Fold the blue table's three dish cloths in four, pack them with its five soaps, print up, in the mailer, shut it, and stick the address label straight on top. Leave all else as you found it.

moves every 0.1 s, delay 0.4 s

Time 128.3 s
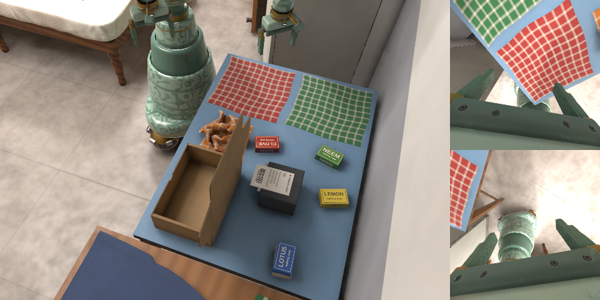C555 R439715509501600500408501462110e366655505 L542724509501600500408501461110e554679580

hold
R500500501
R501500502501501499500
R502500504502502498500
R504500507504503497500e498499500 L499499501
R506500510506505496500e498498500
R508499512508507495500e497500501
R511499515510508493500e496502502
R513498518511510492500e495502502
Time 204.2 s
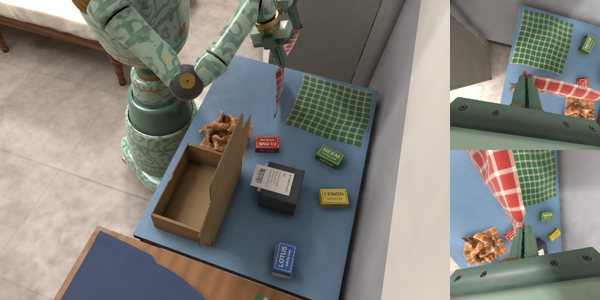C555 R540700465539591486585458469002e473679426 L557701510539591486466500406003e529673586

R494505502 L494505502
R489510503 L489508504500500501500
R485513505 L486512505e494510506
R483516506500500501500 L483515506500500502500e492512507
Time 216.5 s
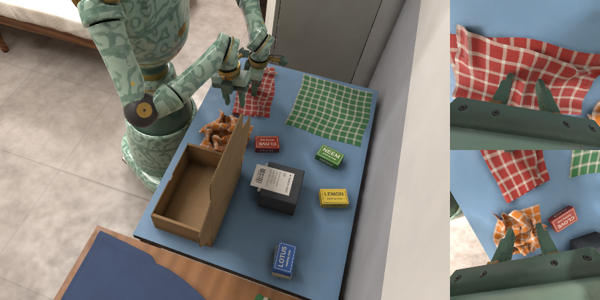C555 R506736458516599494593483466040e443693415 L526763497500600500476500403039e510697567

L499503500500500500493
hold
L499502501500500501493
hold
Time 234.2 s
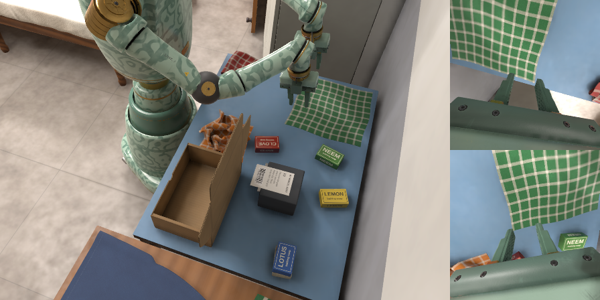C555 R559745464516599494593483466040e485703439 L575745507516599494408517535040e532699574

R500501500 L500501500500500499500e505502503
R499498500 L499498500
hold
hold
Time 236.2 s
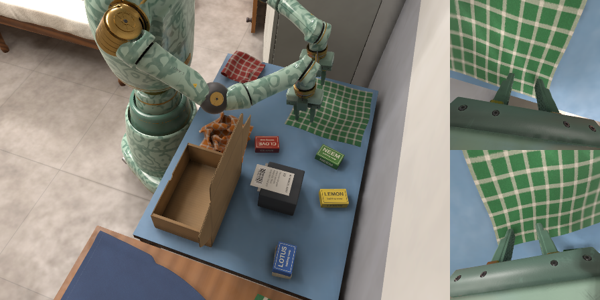C555 R566759461516599495593483466040e489709440 L582760504516598494407517534040e535707569

R499501501
R499501500 L499501500
R500501500 L499501500
R500501500 L500501500
L500501500
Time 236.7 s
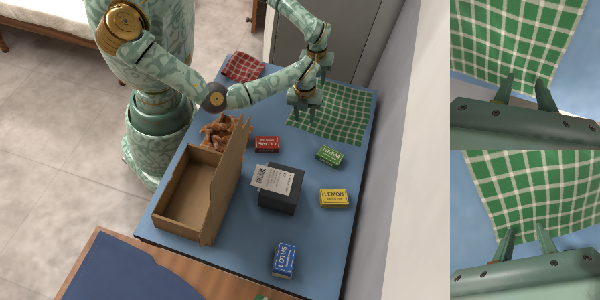C555 R566759461516599495593483466040e489710440 L582760504516598494407517534040e535707569

R499501500 L500501500
R500501500
R500501500 L499501500
R500501500 L499501500
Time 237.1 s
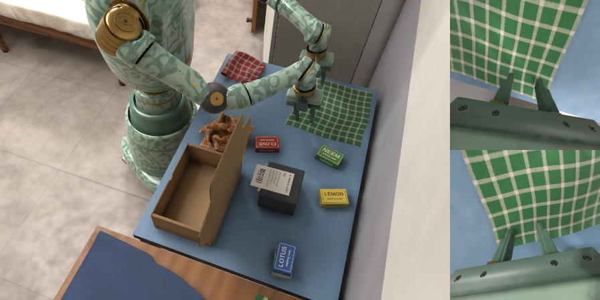C555 R566760461516599495593483466040e489710440 L582761504516598494407517534040e535707569

L500501500
hold
hold
R499500500 L499500500
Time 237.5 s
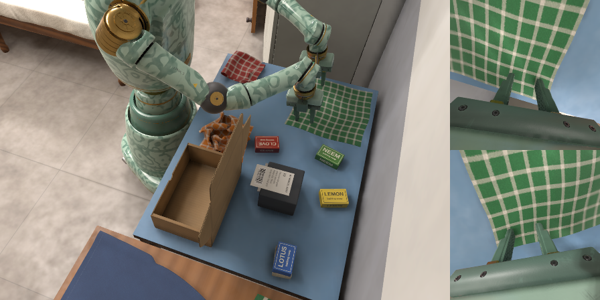C555 R567760461516599495593483466040e489710440 L582761504516598494407517534040e535707569

R497500501 L497500501
R494501502 L494501502
R489501504 L489501504
R485502506 L485502506
R483503506 L483502507
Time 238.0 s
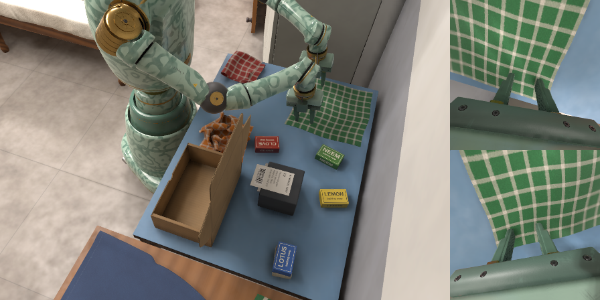C555 R567761461516599495593483466040e489710440 L582761504516599494407517534040e535707569

R482503507 L482503507
R481504506 L481504507
R481504507 L481504507
R481504507 L481504507
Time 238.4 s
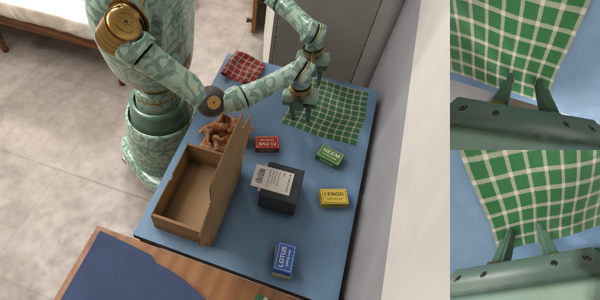C555 R562761463517598495593483466039e487713438 L578761506516598494407518534039e534709573

R481505507 L481505507
R482505506 L482505507
R483505505 L483505507
R486505505 L487504505
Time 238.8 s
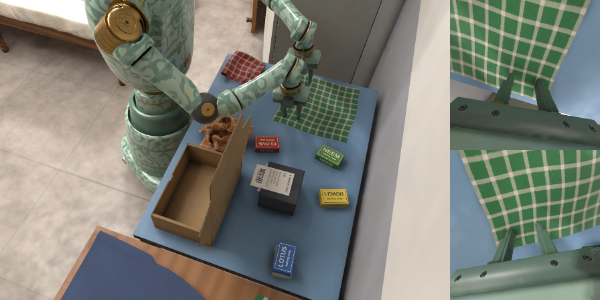C555 R554761466517598495592482466039e481718435 L570762509517598494407518533039e533711580

R491504503 L491504504
R495504501 L495504502
hold
hold
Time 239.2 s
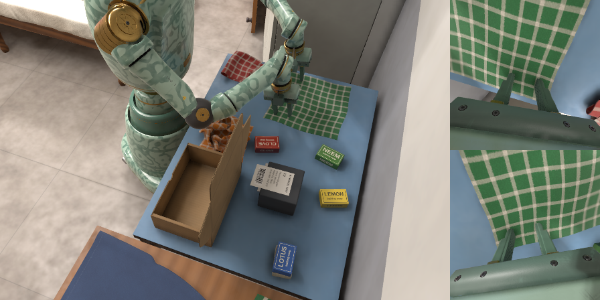C555 R548761468517598495592482466039e478720433 L563762511517598494407518533039e532712583

hold
R501501499500501501505 L501501499501500501505
R505498498500501502500 L505498498501500502500
R511495496501500504500 L511495496501500503500
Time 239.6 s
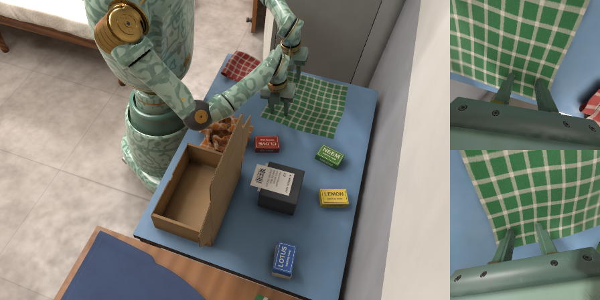C555 R545761469516598495593483466039e477720432 L561762512516598494407517533039e531712585

R516492494501500505500 L517493494502500505500
R521495493501500505500 L522495492502500506500
R524499491502500505500 L525499490502500506500
R524501491502500505500 L526501490502500505500
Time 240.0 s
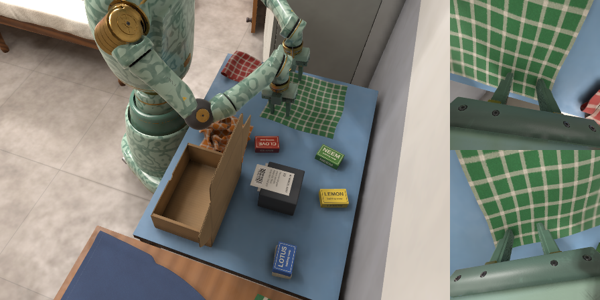C555 R548760468513599495593487465044e480718434 L563761511513599495407514534044e533711582

R521501492502500505500 L524501491501500504500
R516501494502500504500 L518501494501500503500
R510500496 L511500496501500502500
R505500499500500500500 L505500498
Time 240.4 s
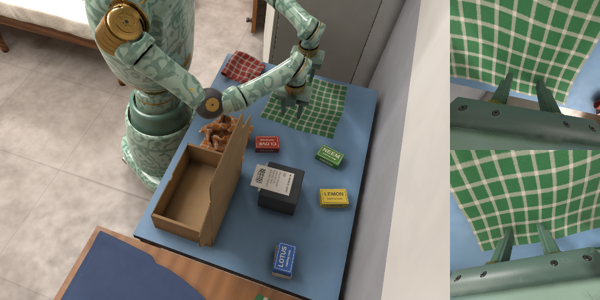C555 R556759465505600498594495465044e486713438 L572760508504600499406505534044e535708574

R501499500
hold
hold
hold
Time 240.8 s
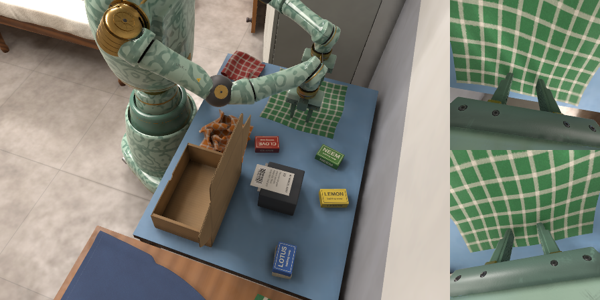C555 R562760463500600500594500465044e492706444 L579761505499600500406499534044e536704563

R498501501 L499501500
R496502501 L498502501
R497503501 L498503501
R499503500 L499503500
R499503500 L500502500
